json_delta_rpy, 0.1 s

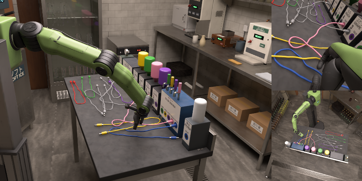R 155 -620 61, -6 19 -98, 100 -3 -7, 8, tips 17 31 106, 18 63 108, 6 44 74, -10 40 66. Base. Camera -1051 -651 845, 91 2 -42, 4 -100 4

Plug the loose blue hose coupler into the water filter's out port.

{"arm": {"position": {"x": 0.0, "y": 4.2, "z": -10.4}, "rotation": {"roll": -1.2, "pitch": -0.7, "yaw": -1.1}}}
